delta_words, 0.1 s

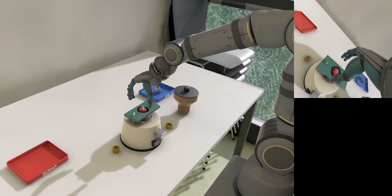R 7 437 739, 0 100 0, -78 0 63, 61, tips 12 3 105, 20 77 106, 5 76 106. Base. Camera 1334, 3 50 87, 100 -6 0

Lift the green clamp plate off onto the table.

R right 9 away 8 ccw 2 open 4t500498500i500502500m500502500 B500500500
